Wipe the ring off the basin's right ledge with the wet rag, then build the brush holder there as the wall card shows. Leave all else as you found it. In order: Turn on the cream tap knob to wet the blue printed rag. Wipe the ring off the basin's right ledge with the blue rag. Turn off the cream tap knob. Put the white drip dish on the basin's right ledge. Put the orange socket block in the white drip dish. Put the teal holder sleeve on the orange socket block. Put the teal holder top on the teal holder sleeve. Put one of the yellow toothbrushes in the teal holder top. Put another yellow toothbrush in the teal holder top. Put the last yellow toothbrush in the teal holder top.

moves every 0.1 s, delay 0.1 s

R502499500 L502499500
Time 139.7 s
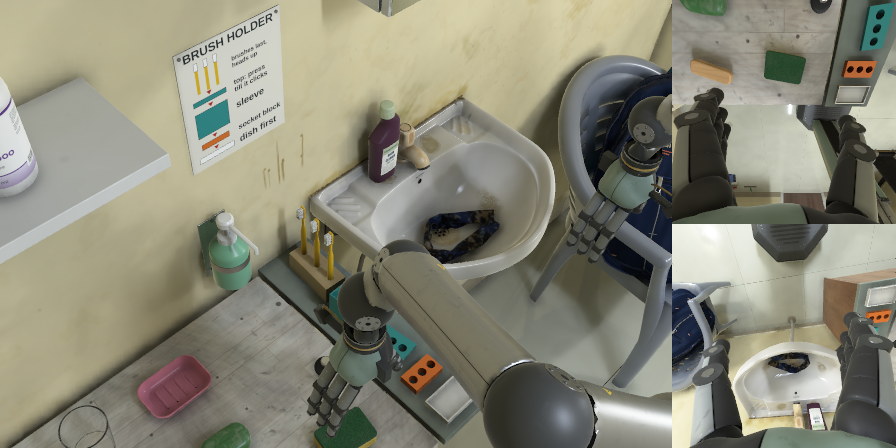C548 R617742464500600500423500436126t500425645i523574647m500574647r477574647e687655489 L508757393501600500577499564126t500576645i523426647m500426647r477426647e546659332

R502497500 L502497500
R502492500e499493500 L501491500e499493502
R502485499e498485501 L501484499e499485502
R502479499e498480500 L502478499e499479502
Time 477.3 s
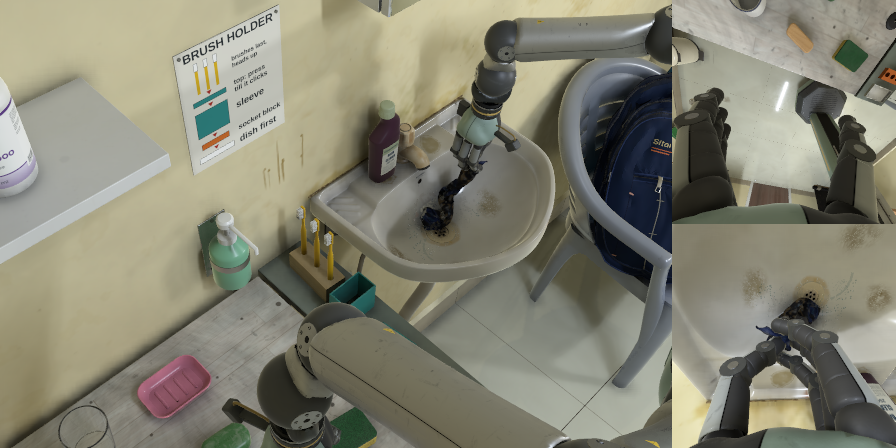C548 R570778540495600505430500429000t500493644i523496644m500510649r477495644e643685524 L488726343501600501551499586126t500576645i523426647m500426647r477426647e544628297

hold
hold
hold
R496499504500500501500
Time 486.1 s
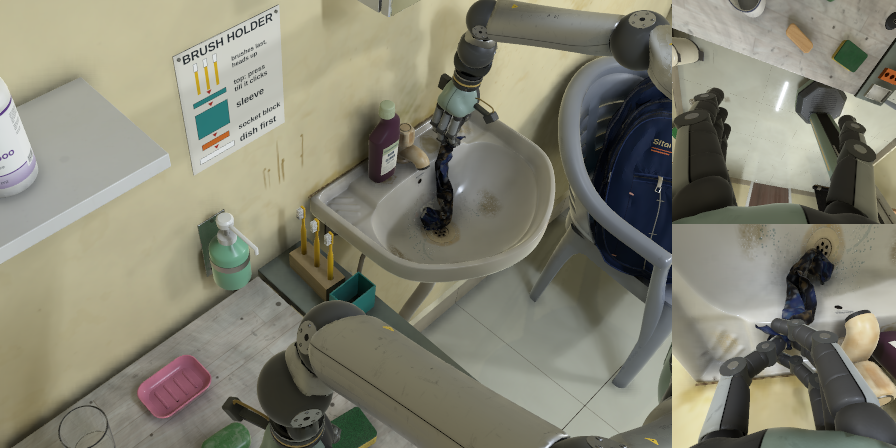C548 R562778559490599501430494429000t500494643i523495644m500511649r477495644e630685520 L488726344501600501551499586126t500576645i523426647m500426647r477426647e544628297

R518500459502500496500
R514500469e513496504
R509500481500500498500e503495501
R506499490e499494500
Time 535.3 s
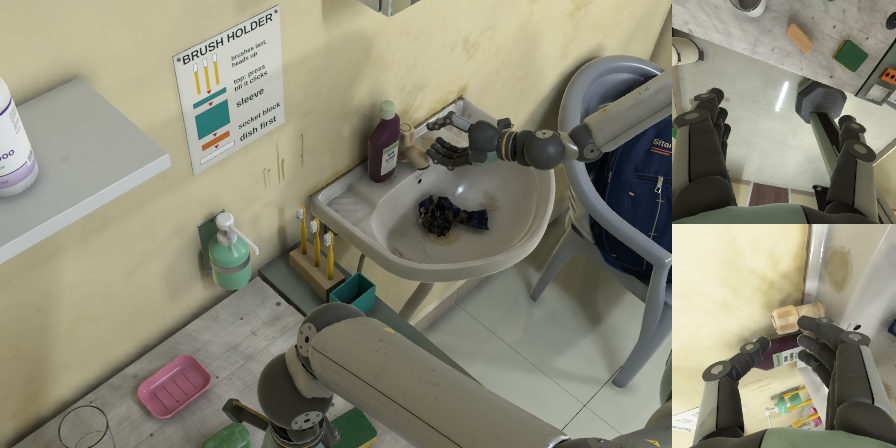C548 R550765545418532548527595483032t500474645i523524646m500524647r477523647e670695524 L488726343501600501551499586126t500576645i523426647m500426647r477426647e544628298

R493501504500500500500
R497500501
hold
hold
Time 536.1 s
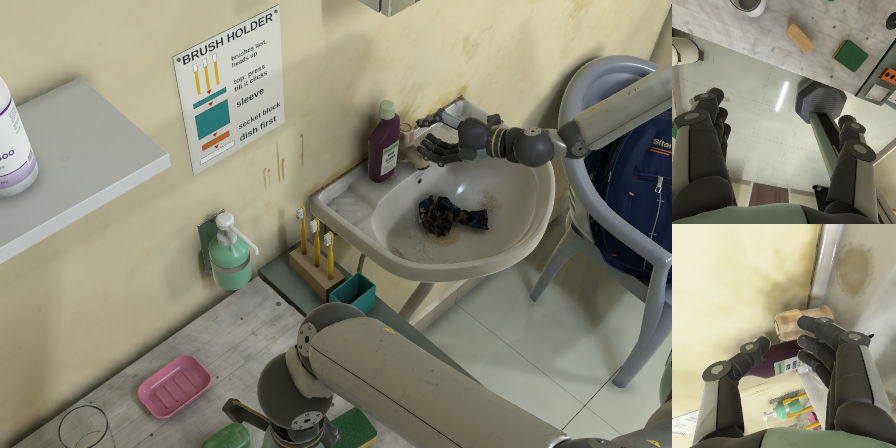C548 R546765547418531548527595484032t500474645i523524646m500524647r477523647e666696524 L488726343501600501551499586126t500576645i523426647m500426647r477426647e544628298

Rm500486495
Rm500486494
Rm500487494
Rm500487493
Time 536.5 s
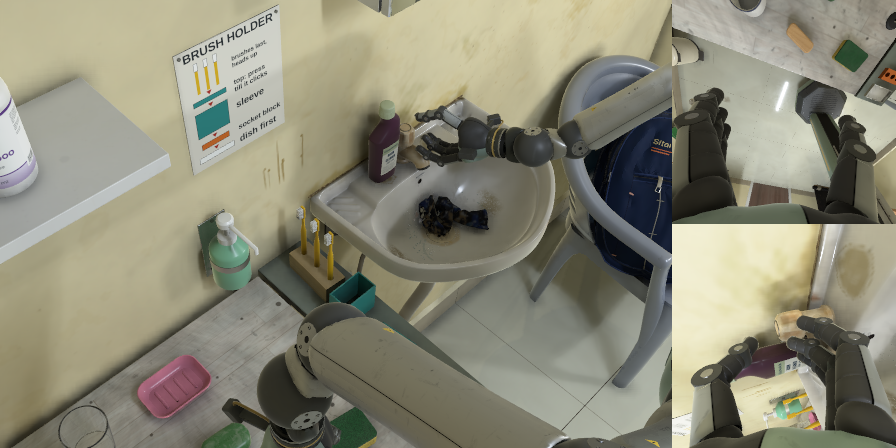C548 R546765547418531548527595484032t500459645i523523646m500509642r477523647e667696524 L488726343501600501551499586126t500576645i523426647m500426647r477426647e544628298

Rm500487493
Rm500488492
Rm500489491
Rm500492493
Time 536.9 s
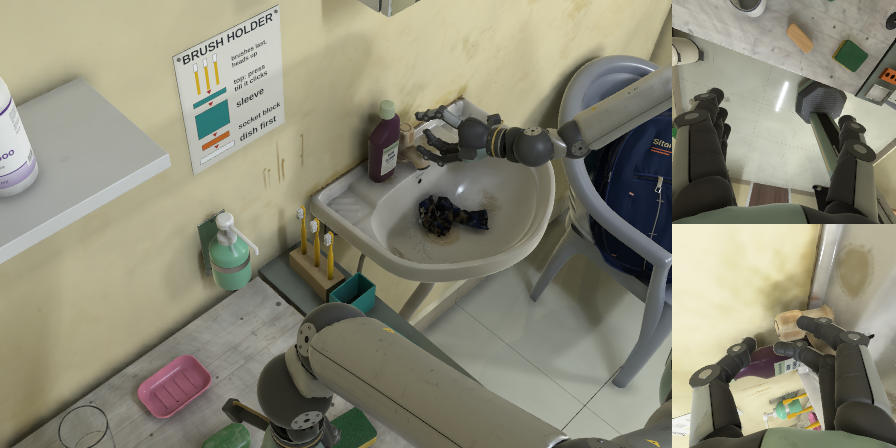C548 R546765547418531548527595484018t500458645i523523646m500494634r477523647e667696524 L488726343501600501551499586126t500576645i523426647m500426647r477426647e544628298

Rm500495494
Rm500496494
R500499500
R496499502500501500500m500498495
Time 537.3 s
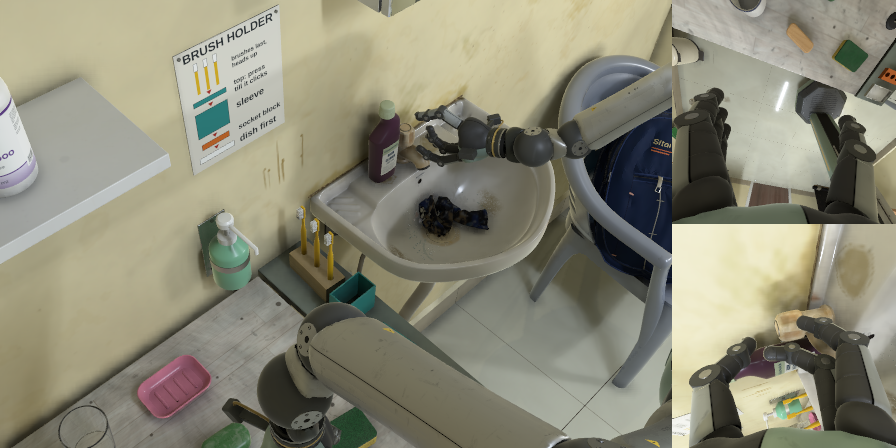C548 R546765547418531548527595484010t500458645i523523646m500486626r477523647e667696524 L488726343501600501551499586126t500576645i523426647m500426647r477426647e544628298

R491498503500502500500m500499497
R490499503500502500500
R492499503501502500500
R497499502
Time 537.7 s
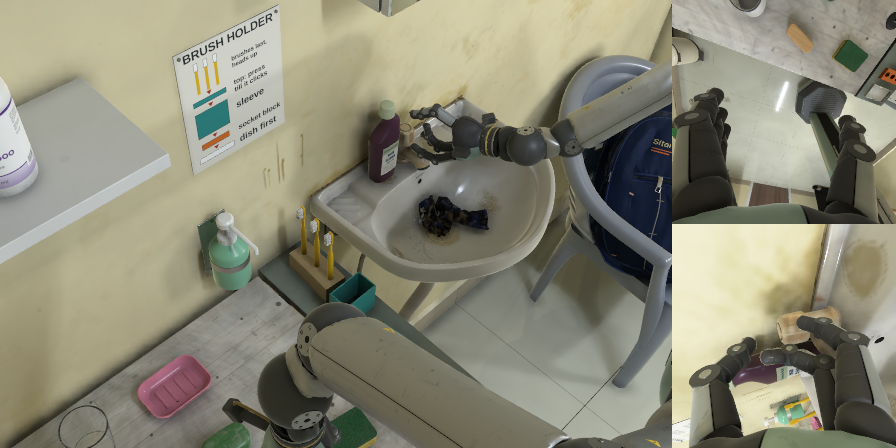C548 R543765548419531550526595484008t500458645i523523646m500484621r477523647e663697524 L488726343501600501551499586126t500576645i523426647m500426647r477426647e544628298

hold
hold
hold
hold
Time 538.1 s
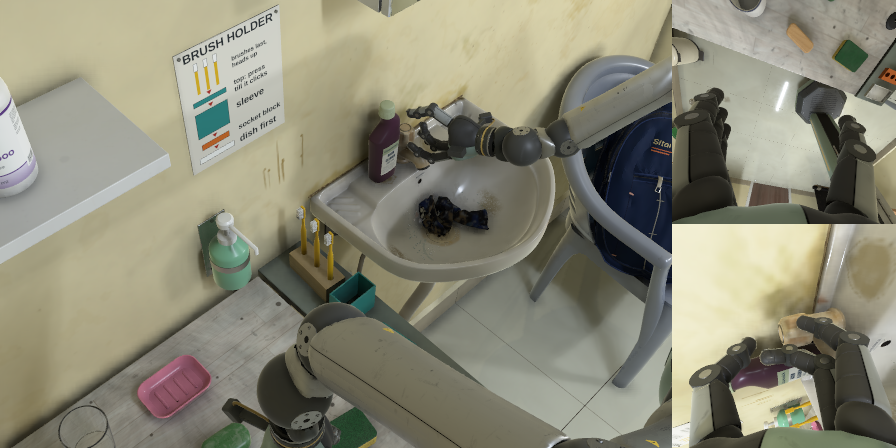C548 R542765549420531551526595484008t500458645i523523646m500484621r477523647e662697524 L488726343501600501551499586126t500576645i523426647m500426647r477426647e544628297

R499499500
R497499501
R497499502
R497499502
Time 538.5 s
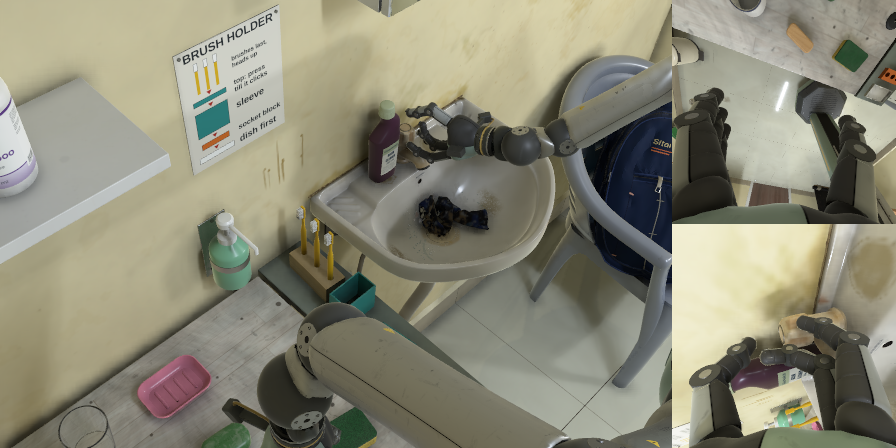C548 R541765549420531551526595484008t500458645i523523646m500484621r477523647e662697524 L488726343501600501551499586126t500576645i523426647m500426647r477426647e544628298

R496499503
R496499503
R497498502
R501499500i500500501r500501500
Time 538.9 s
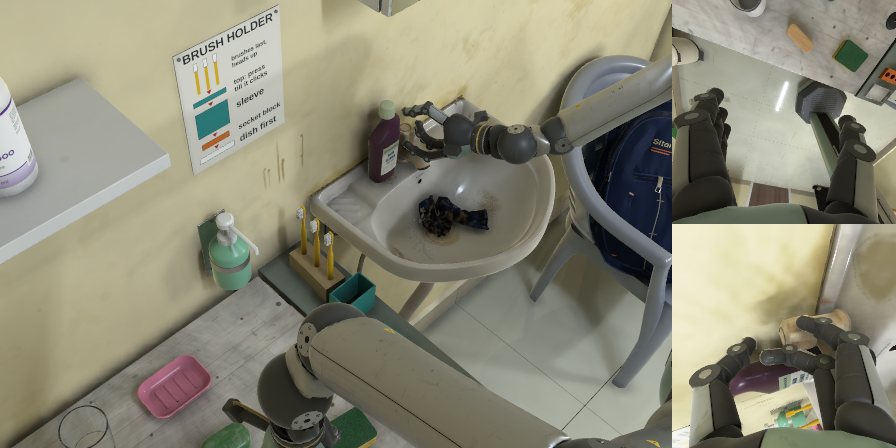C548 R540765550420531551527595484008t500458645i523523646m500484621r477522646e660697524 L488726343501600501551499586126t500576645i523426647m500426647r477426647e544628298

Ri500500501r500501500
hold
Ri500500501
Rr500502501
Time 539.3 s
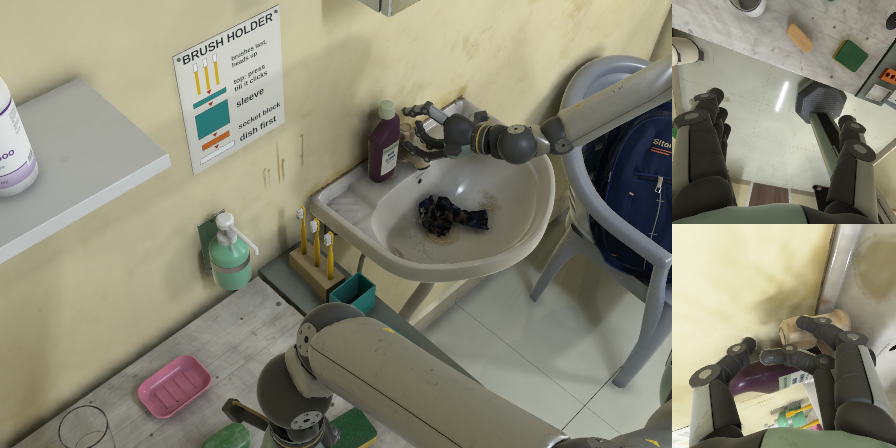C548 R540765550420531551527595484008t500458645i523522647m500484621r477522646e660697524 L488726343501600501551499586126t500576645i523426647m500426647r477426647e544628298

Rr500503501
R500499500
R498499502
R496499503
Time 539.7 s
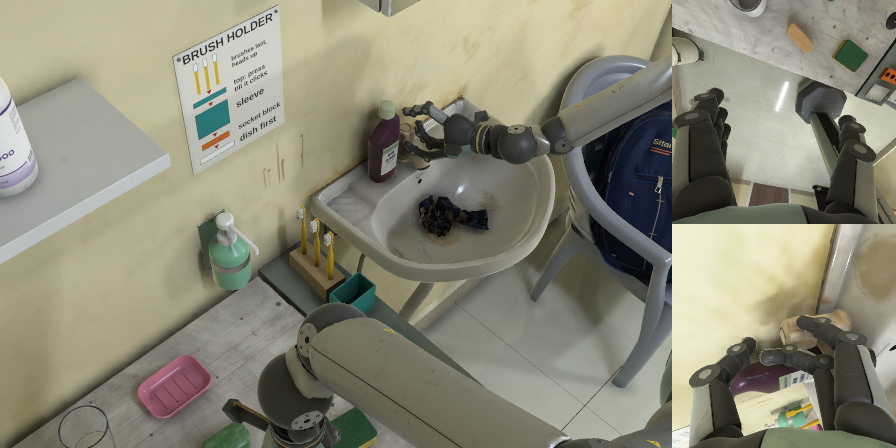C548 R540765550420531551527595484008t500458645i523523647m500484621r477523647e660697524 L488726343501600501551499586126t500576645i523426647m500426647r477426647e544628298

R495499504500500501500i500500499r500500501
R494499504i500500498
R493499505i500500498
R493498505500499501500
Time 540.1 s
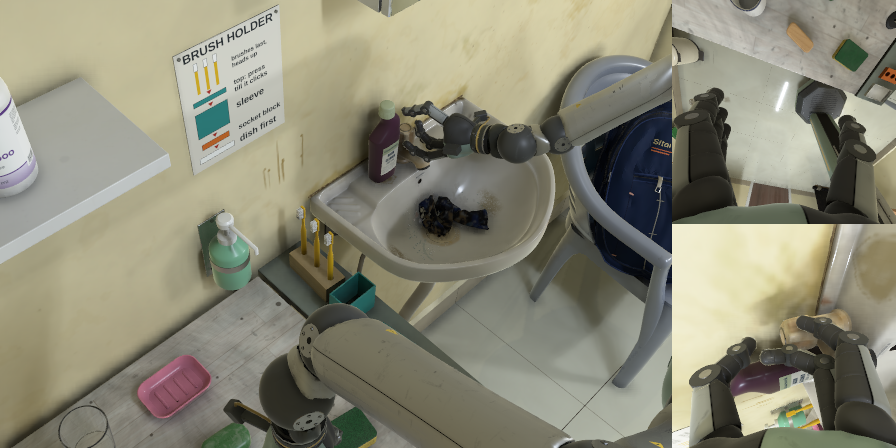C548 R539765550420532551527595484008t500458645i523523646m500484621r477523646e660697524 L488726343501600501551499586126t500576645i523426647m500426647r477426647e544628298

R494497506501496501500r500500502
R494497506501493502500i500501501r500499502
R495497506501493502500
R494497506501493502500
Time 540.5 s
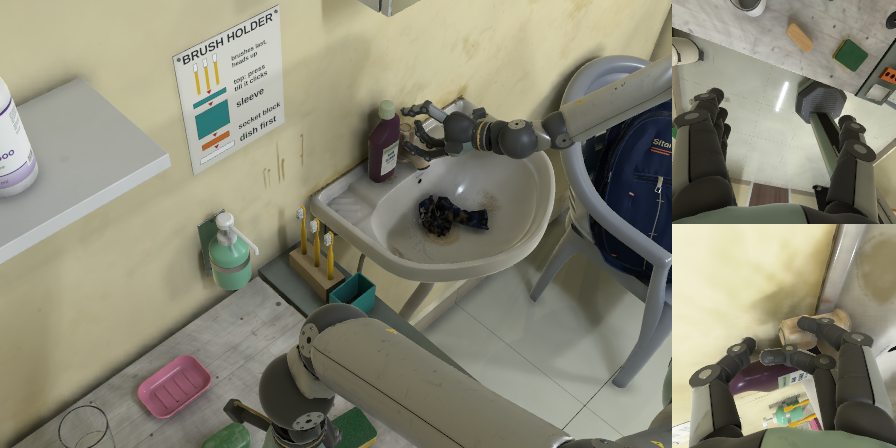C548 R539766551417532545528595485008t500458645i523524644m500484621r477522646e661697524 L488726343501600501551499586126t500576645i523426647m500426647r477426647e544628298

R494498505501492502500
R494497505501492502500
R494497505501491502500i500494502r500503499
R494497505502491502500r500504498
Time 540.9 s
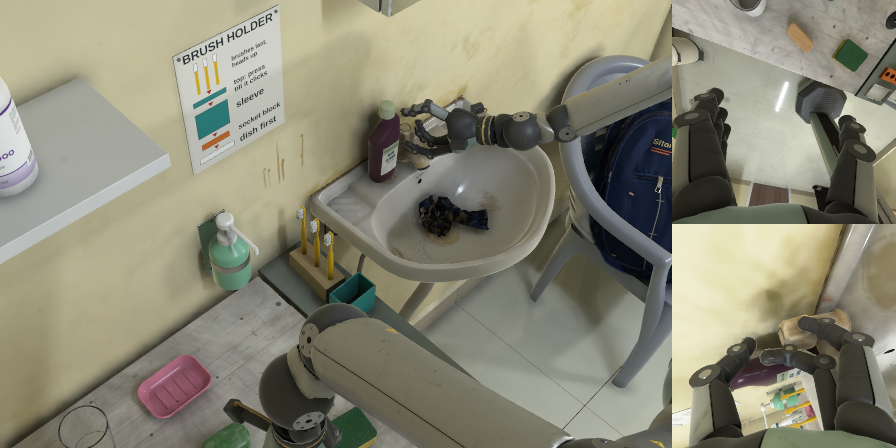C548 R539766551412532535530595488008t500458645i523524644m500484621r477521647e663696524 L488726343501600501551499586126t500576645i523426647m500426647r477426647e544628298

R494497505502492502500r500506498
R493497505501492502500r500507498
R493497504501491502500i500493502r500508499
R493497504502490502500i500493502r500508501
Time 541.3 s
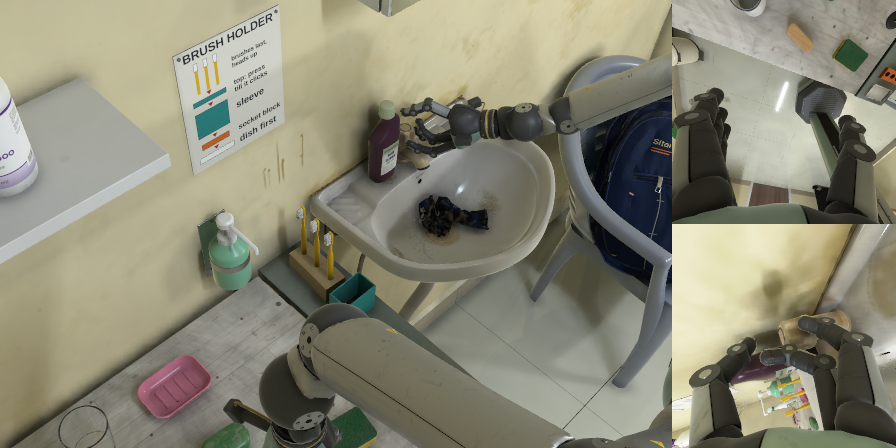C548 R540766552409533525531595491008t500458645i523525645m500484621r477522646e664695524 L488726343501600501551499586126t500576645i523426647m500426647r477426647e544628298

R493498503502490502500
R493498503502491502500
R493498503501490502500
R492498503501490502500
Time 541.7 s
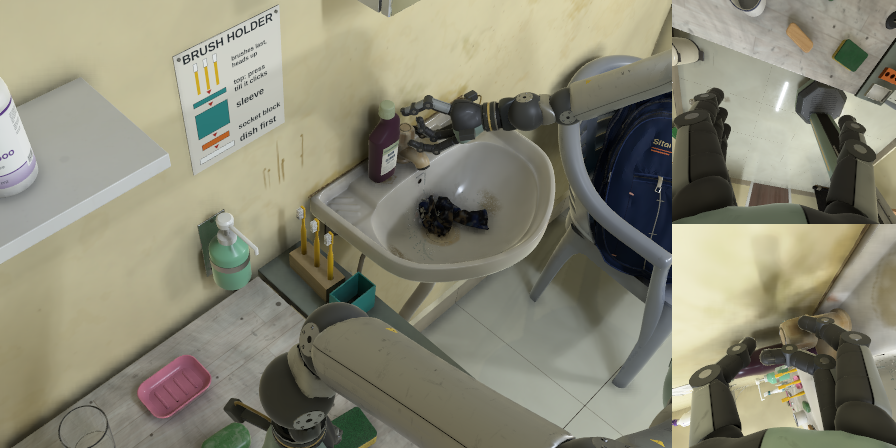C548 R540765552407533514533594495008t500458645i523524647m500484621r477523645e664695525 L488726343501600501551499586126t500576645i523426647m500426647r477426647e544628298

R492498502501491503500
R492498501502493503500
hold
R492498500501498502500
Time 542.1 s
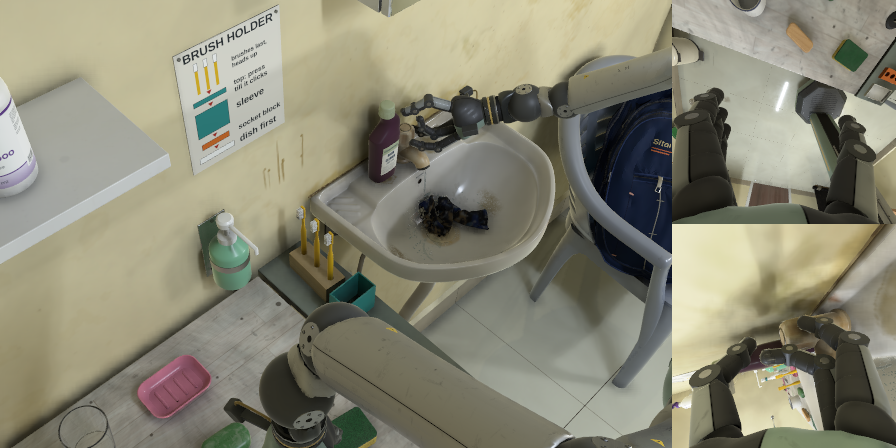C548 R540766553405532503532595499008t500458645i523524647m500484621r477523645e663695525 L488726343501600501551499586126t500576645i523426647m500426647r477426647e544628298

hold
R492497500
hold
hold
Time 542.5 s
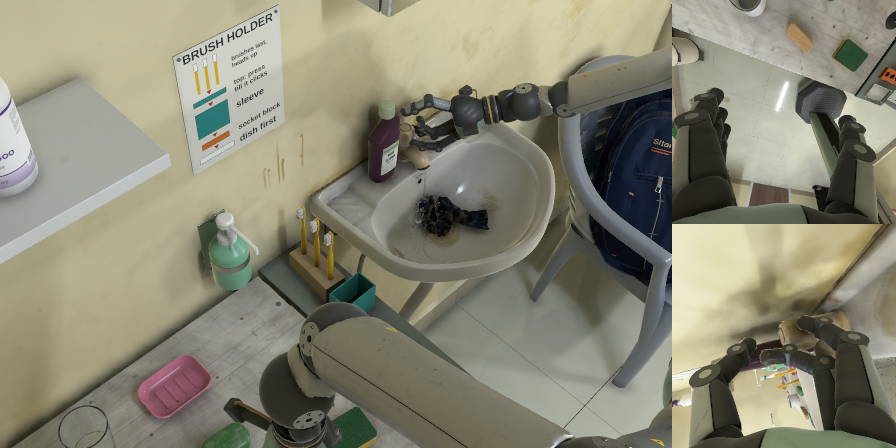C548 R540766553405533502533595499008t500458645i523524647m500484621r477523645e663695525 L488726343501600501551499586126t500576645i523426647m500426647r477426647e544628298

hold
hold
hold
hold
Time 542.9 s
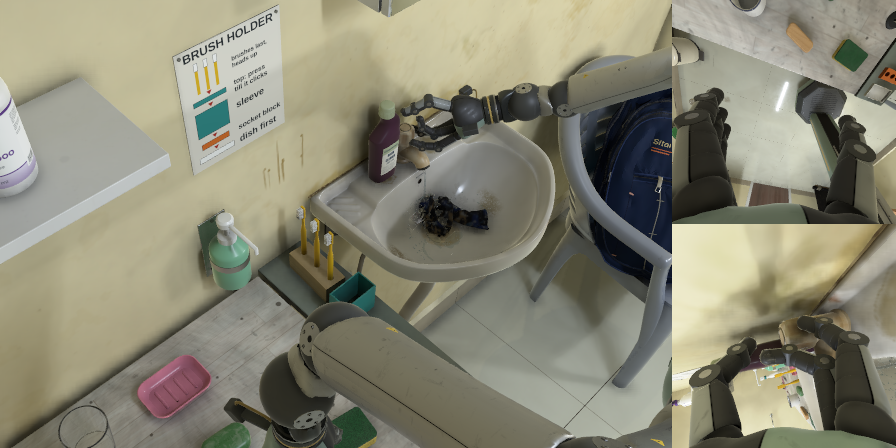C548 R540766553405533502533595499008t500458645i523524647m500484621r477523645e663695525 L488726343501600501551499586126t500576645i523426647m500426647r477426647e544628298

hold
hold
hold
hold
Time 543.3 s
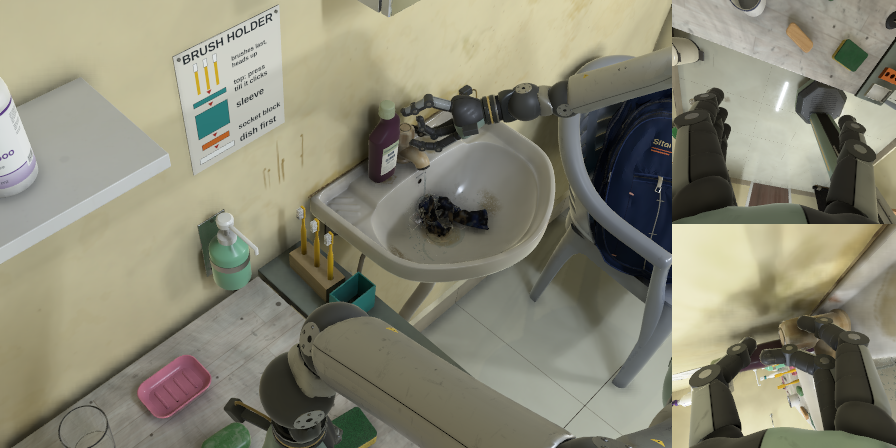C548 R540766553405533502532595499008t500458645i523524647m500484621r477523645e663695525 L488726343501600501551499586126t500576645i523426647m500426647r477426647e544628298

hold
hold
hold
hold
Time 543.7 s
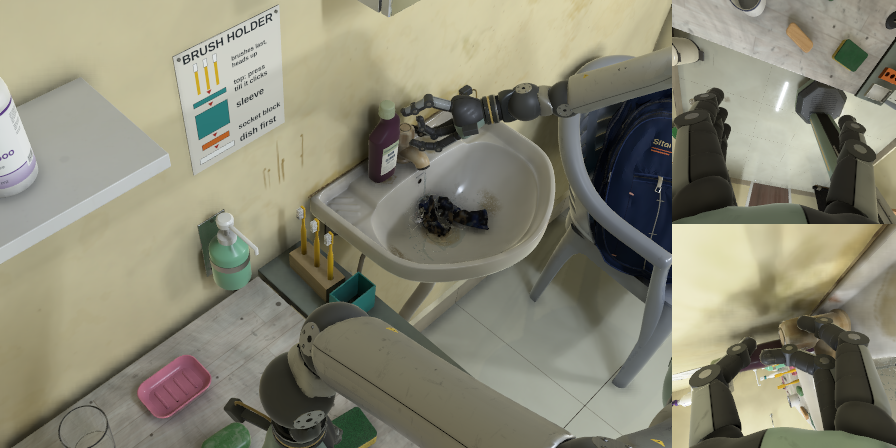C548 R540766553405533502532595499008t500458645i523524647m500484621r477523645e663695525 L488726343501600501551499586126t500576645i523426647m500426647r477426647e544628298

hold
hold
hold
hold
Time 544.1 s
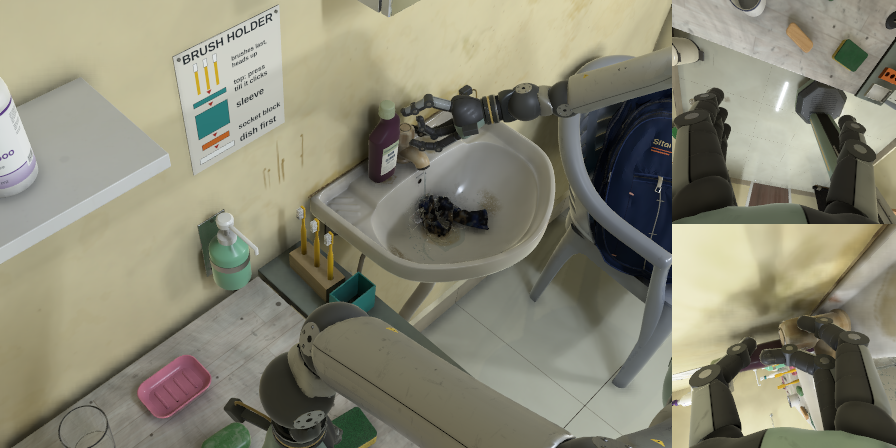C548 R540766553405532502532595499008t500458645i523524647m500484621r477523645e663695525 L488726343501600501551499586126t500576645i523426647m500426647r477426647e544628298

hold
hold
hold
hold
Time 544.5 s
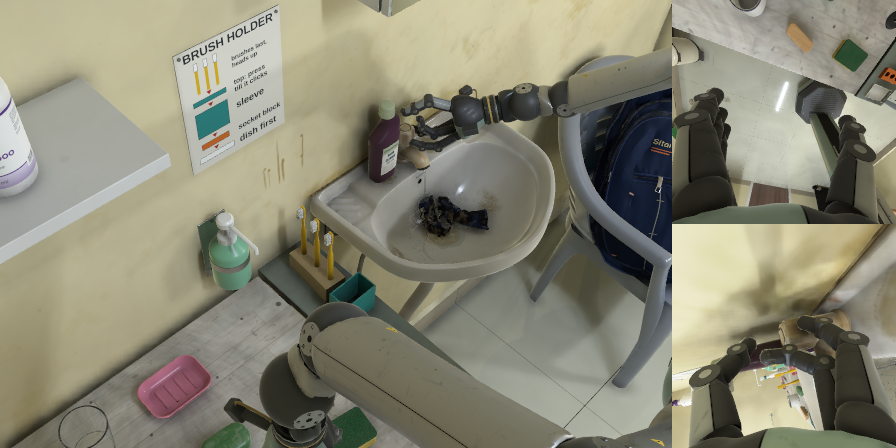C548 R540766553405532502532595499008t500458645i523524647m500484621r477523645e663695525 L488726343501600501551499586126t500576645i523426647m500426647r477426647e544628298

hold
hold
hold
hold
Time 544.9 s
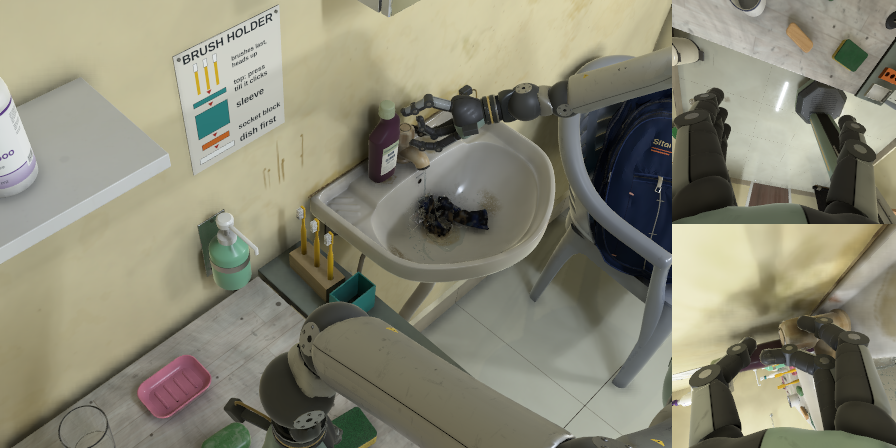C548 R540766553405532502532595499008t500458645i523524647m500484621r477523645e663695525 L488726343501600501551499586126t500576645i523426647m500426647r477426647e544628298

hold
hold
hold
hold
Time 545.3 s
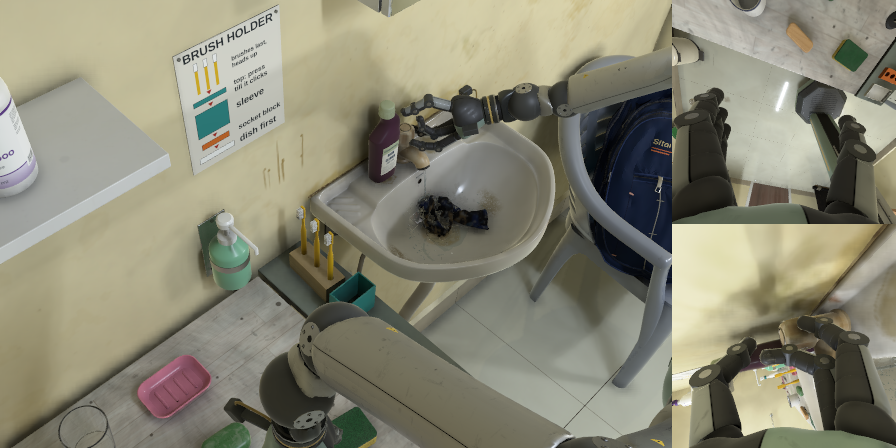C548 R540766553405532502532595499008t500458645i523524647m500484621r477523645e663695525 L488726343501600501551499586126t500576645i523426647m500426647r477426647e544628298

hold
hold
hold
hold
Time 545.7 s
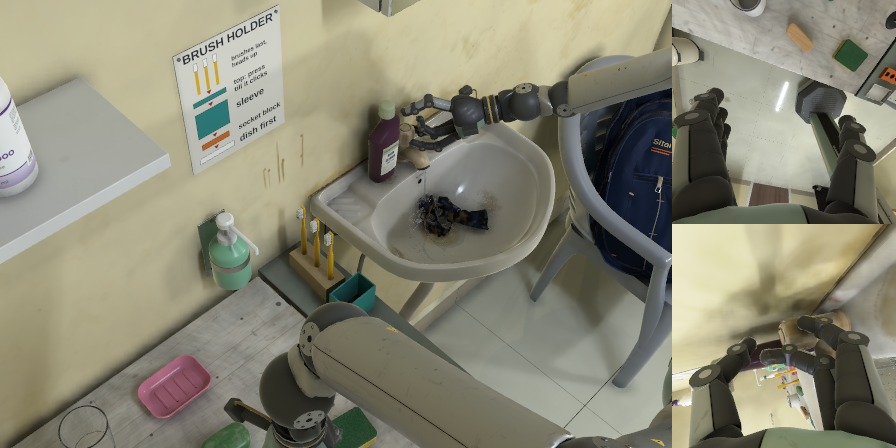C548 R540766553405532502532595499008t500458645i523524647m500484621r477523645e663695525 L488726343501600501551499586126t500576645i523426647m500426647r477426647e544628298

hold
hold
hold
hold
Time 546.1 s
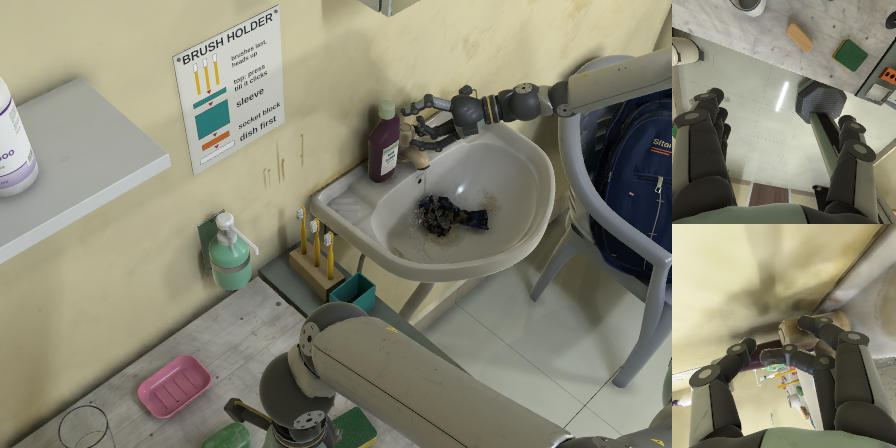C548 R540766553405532502532595499008t500458645i523524647m500484621r477523645e663695525 L488726343501600501551499586126t500576645i523426647m500426647r477426647e544628298

hold
hold
hold
hold
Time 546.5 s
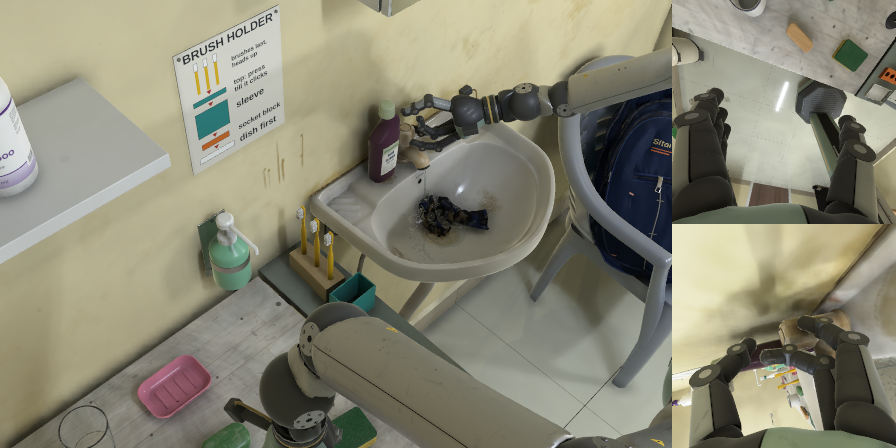C548 R540766553405532502532595499008t500458645i523524647m500484621r477523645e663695525 L488726343501600501551499586126t500576645i523426647m500426647r477426647e544628298

hold
hold
hold
hold
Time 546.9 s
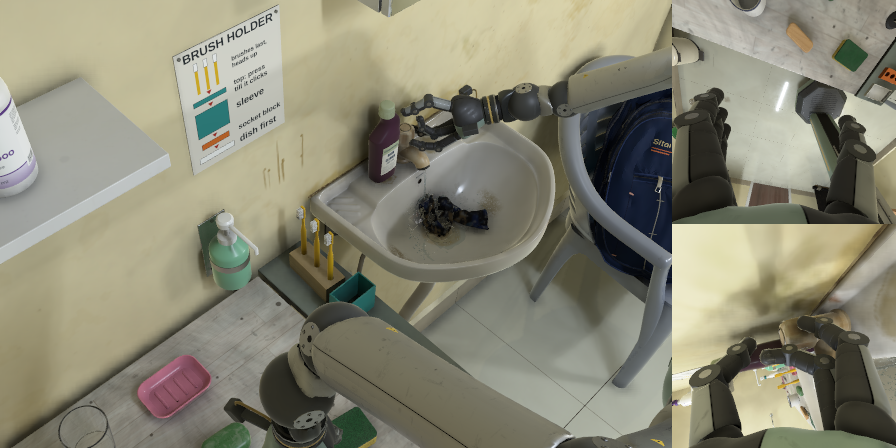C548 R540766553405532502532595499008t500458645i523524647m500484621r477523645e663695525 L488726343501600501551499586126t500576645i523426647m500426647r477426647e544628298

hold
hold
hold
hold
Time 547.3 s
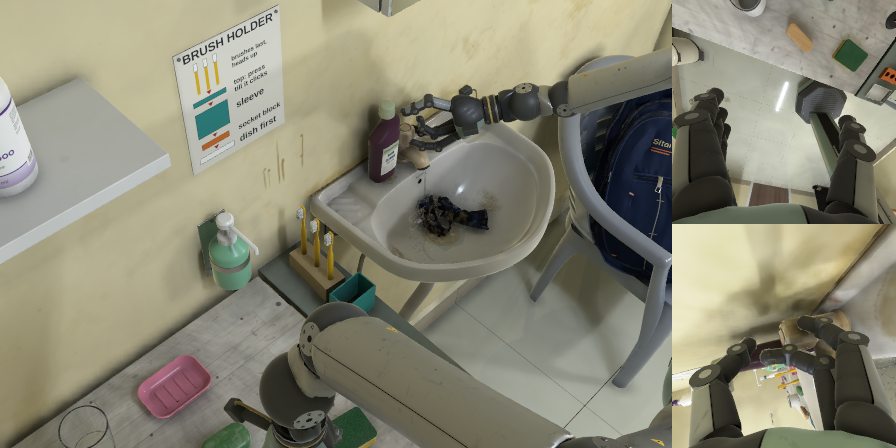C548 R540766553405532502532595499008t500458645i523524647m500484621r477523645e663695525 L488726343501600501551499586126t500576645i523426647m500426647r477426647e544628298

hold
hold
hold
hold
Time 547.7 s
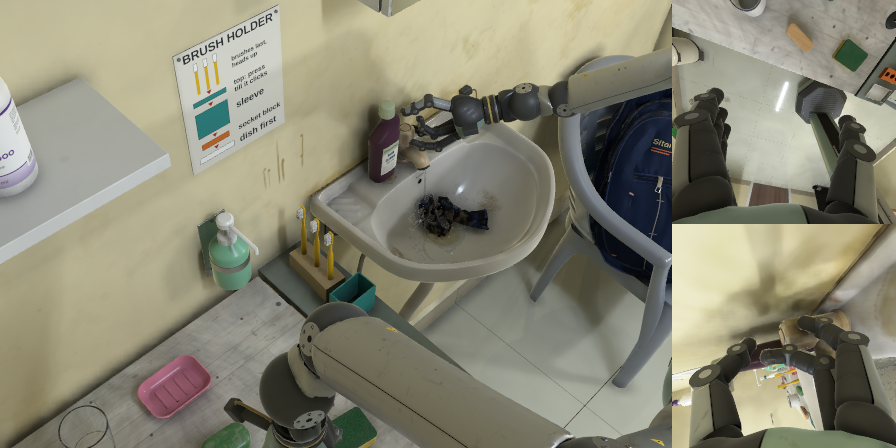C548 R540766553405532502532595499008t500458645i523524647m500484621r477523645e663695525 L488726343501600501551499586126t500576645i523426647m500426647r477426647e544628298

hold
hold
hold
hold
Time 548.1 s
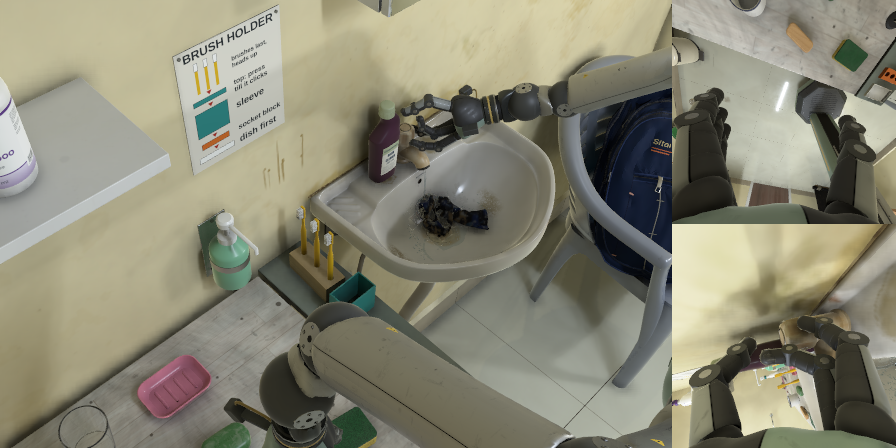C548 R540766553405532502532595499008t500458645i523524647m500484621r477523645e663695525 L488726343501600501551499586126t500576645i523426647m500426647r477426647e544628298

hold
hold
hold
hold
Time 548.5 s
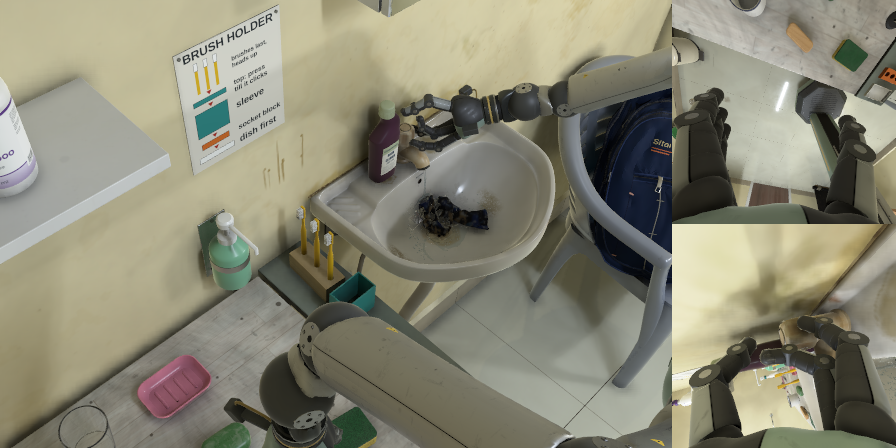C548 R540766553405532502532595499008t500458645i523524647m500484621r477523645e663695525 L488726343501600501551499586126t500576645i523426647m500426647r477426647e544628298

hold
hold
hold
hold
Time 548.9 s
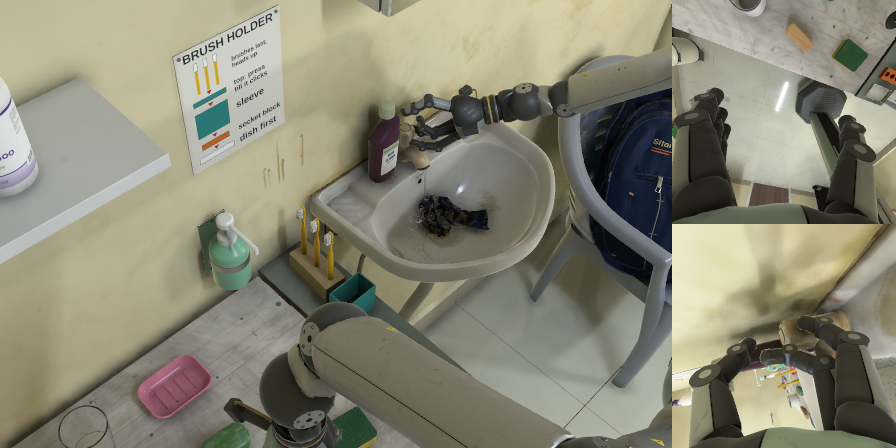C548 R540766553405532502532595499008t500458645i523524647m500484621r477523645e663695525 L488726343501600501551499586126t500576645i523426647m500426647r477426647e544628298

hold
hold
hold
hold
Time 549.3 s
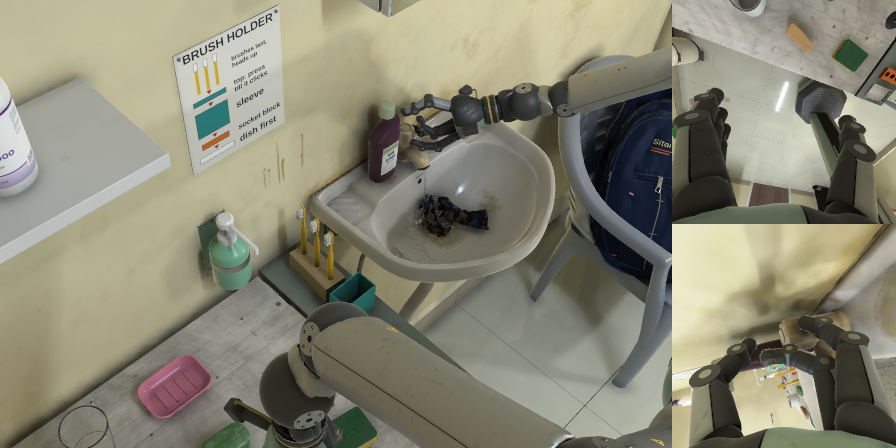C548 R540766553405532502532595499008t500458645i523524647m500484621r477523645e663695525 L488726343501600501551499586126t500576645i523426647m500426647r477426647e544628298

hold
hold
hold
hold
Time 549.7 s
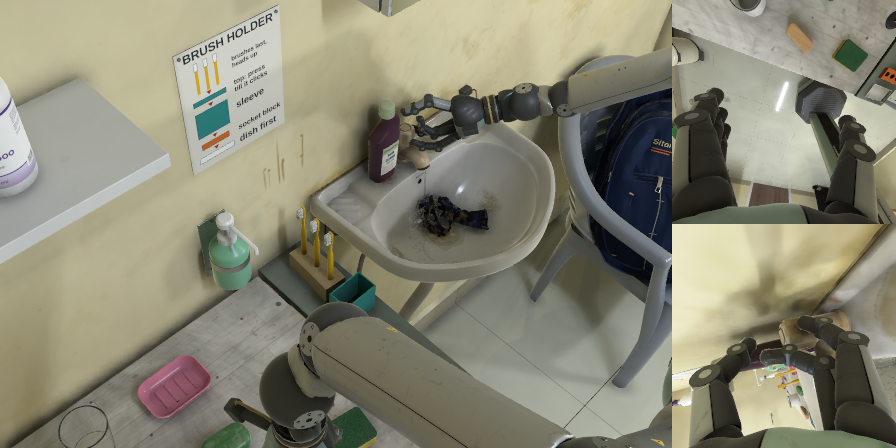C548 R540766553405532502532595499008t500458645i523524647m500484621r477523645e663695525 L488726343501600501551499586126t500576645i523426647m500426647r477426647e544628298

hold
hold
hold
hold
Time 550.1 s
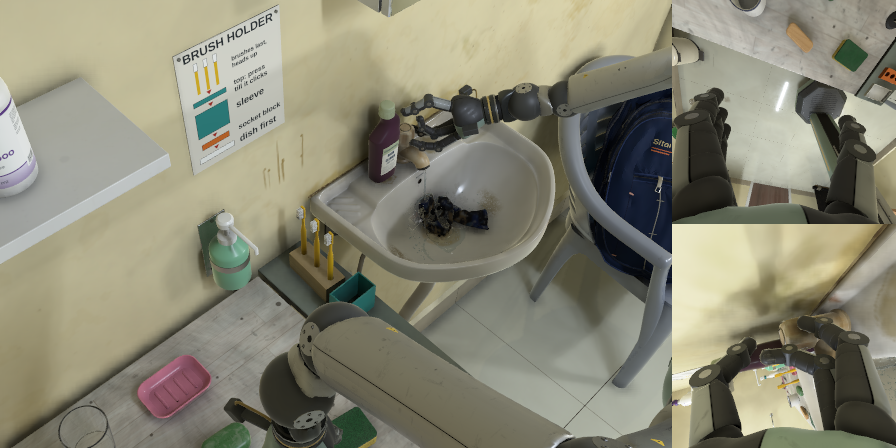C548 R540766553405532502532595499008t500458645i523524647m500484621r477523645e663695525 L488726343501600501551499586126t500576645i523426647m500426647r477426647e544628298

hold
hold
R491498500501496502500
R491498501501493502500
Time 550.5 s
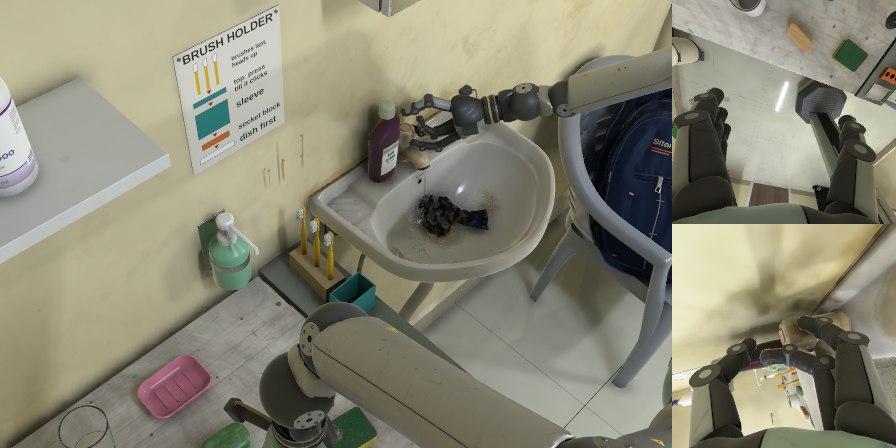C548 R540766553405532502532595499008t500458645i523524647m500484621r477523645e663695525 L488726343501600501551499586126t500576645i523426647m500426647r477426647e544628298

R491497501501492502500
R491498500501492502500
R491498500501492502500
R491497500501492502500
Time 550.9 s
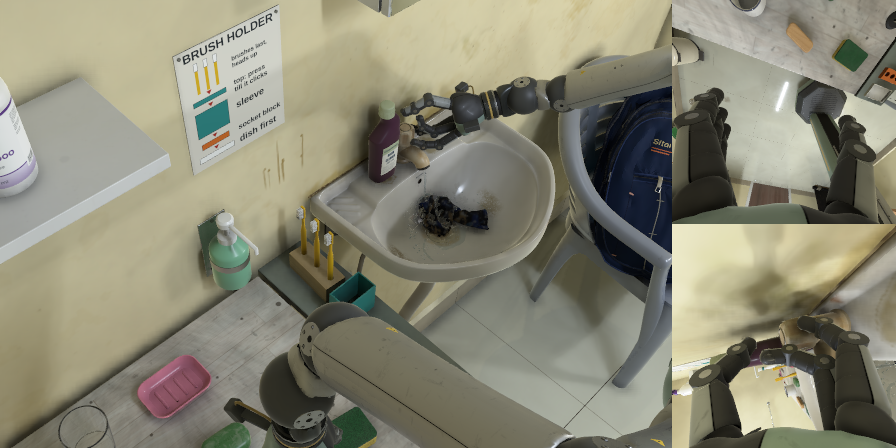C548 R540766553406533493533595502008t500458645i523524647m500484621r477523645e660696524 L488726343501600501551499586126t500576645i523426647m500426647r477426647e544628298

R491497500501492502500
R491497499501492502500
R491497499501492503500
R491498499501492503500
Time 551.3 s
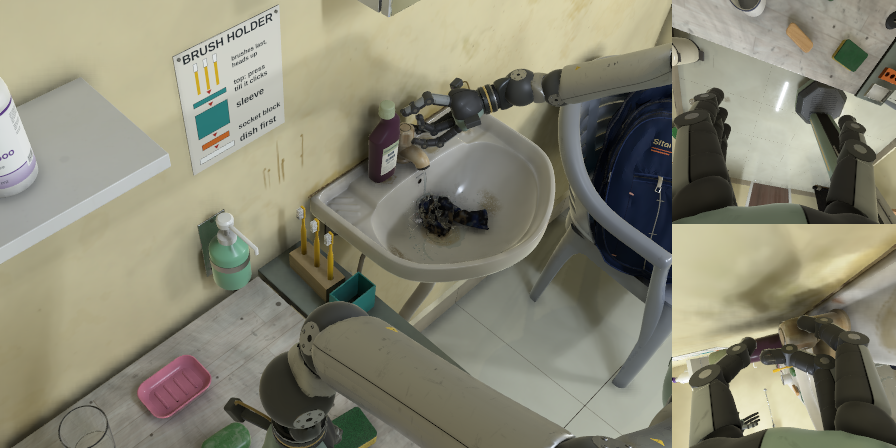C548 R540766554407533483533594505008t500458645i523524647m500484621r477523645e657697524 L488726343500600501551499586126t500576645i523426647m500426647r477426647e544628298

hold
hold
R491497497500498502500
hold
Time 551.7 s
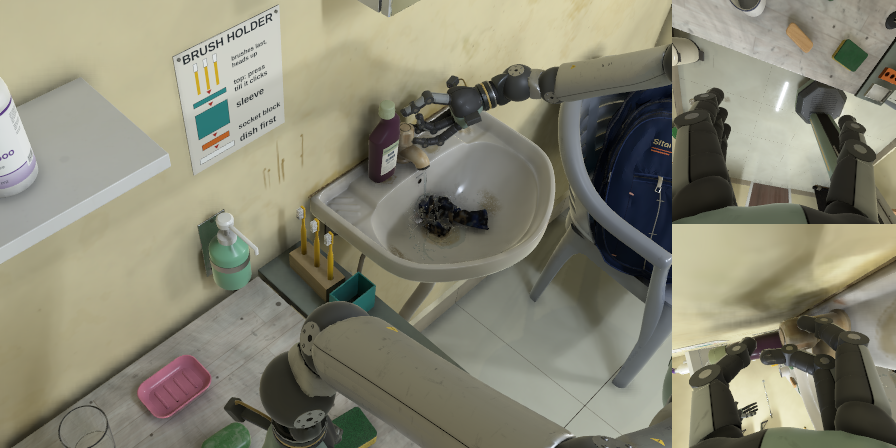C548 R540766554408532478532595507008t500458645i523524647m500484621r477523645e655699524 L489726343500600501551499586126t500576645i523426647m500426647r477426647e544628298

hold
R492498497501499502500
hold
hold
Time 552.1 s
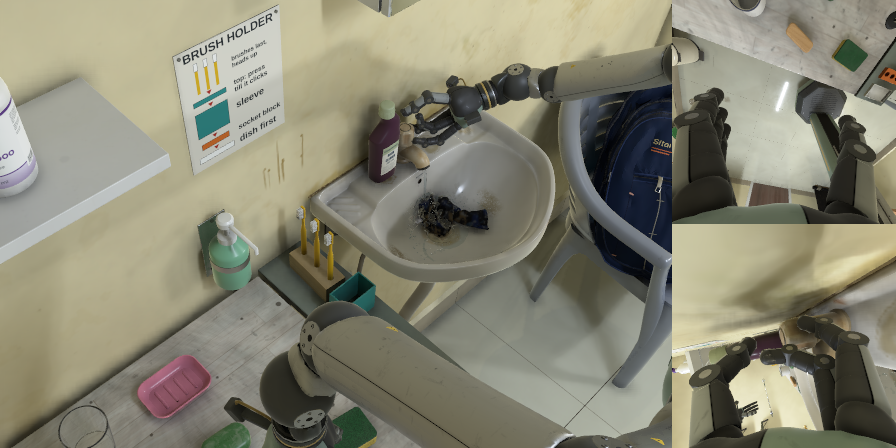C548 R540765554408533477532595507008t500458645i523524647m500484621r477523645e654699524 L488726343501600501551499586126t500576645i523426647m500426647r477426647e544628298

hold
hold
hold
hold
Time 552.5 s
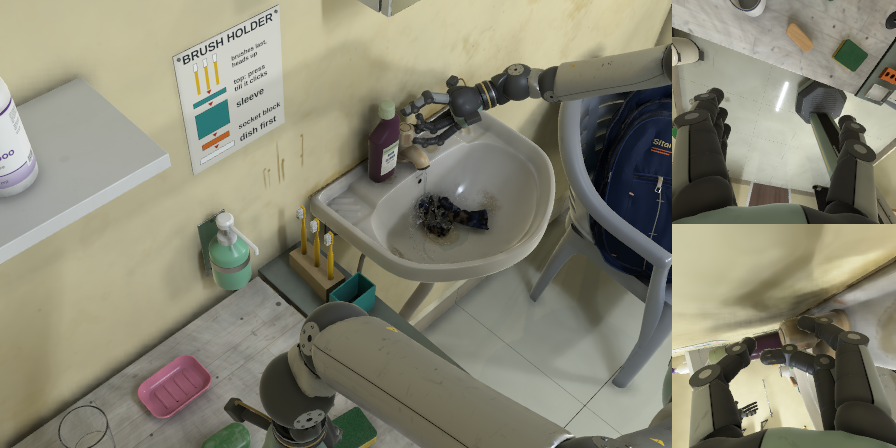C548 R540766554408533477532595507008t500458645i523524647m500484621r477523645e654699524 L488726343501600501551499586126t500576645i523426647m500426647r477426647e544628298

hold
hold
hold
hold
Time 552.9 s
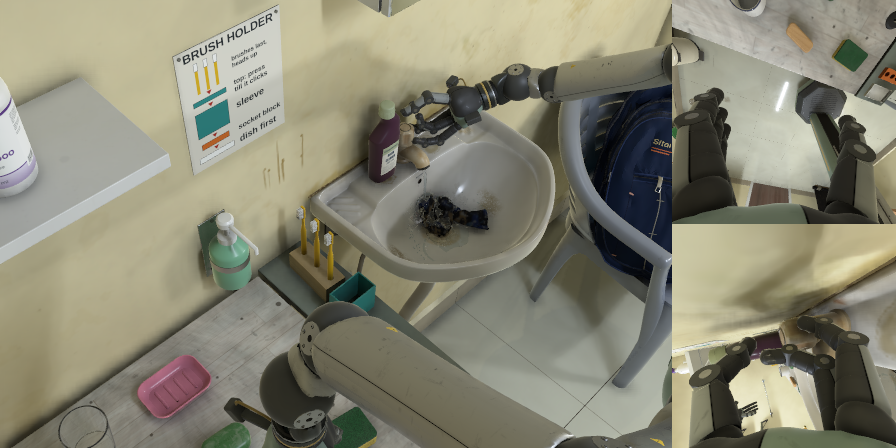C548 R540766554408533477532595507008t500458645i523524647m500484621r477523645e654699524 L488726343501600501551499586126t500576645i523426647m500426647r477426647e544628298

hold
hold
hold
hold
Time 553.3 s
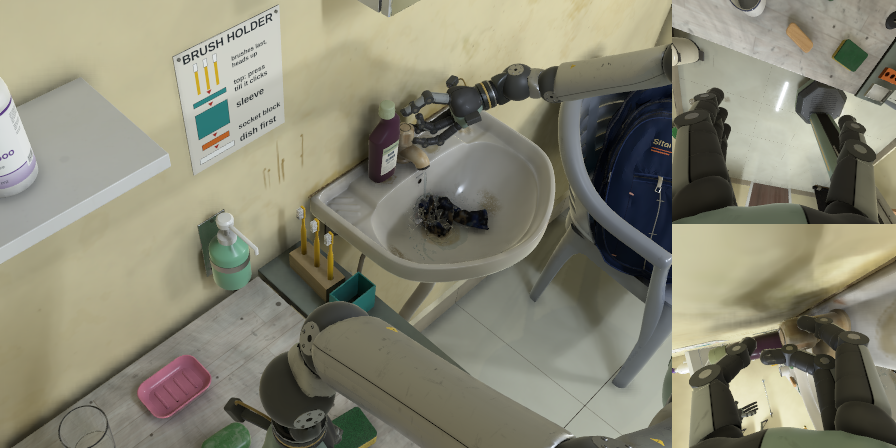C548 R540766554408533477532595507008t500458645i523524647m500484621r477523645e654699524 L488726343501600501551499586126t500576645i523426647m500426647r477426647e544628298

hold
hold
hold
hold
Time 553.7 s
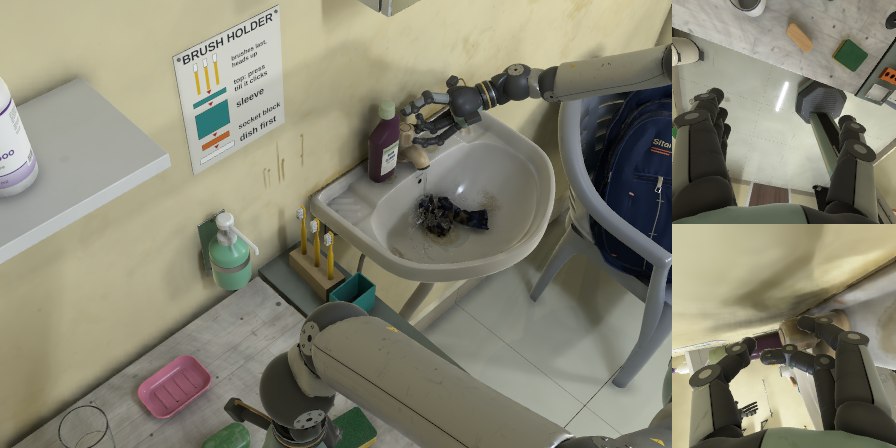C548 R540766554408533477532595507008t500458645i523524647m500484621r477523645e654699524 L488726343501600501551499586126t500576645i523426647m500426647r477426647e544628298

hold
hold
hold
hold
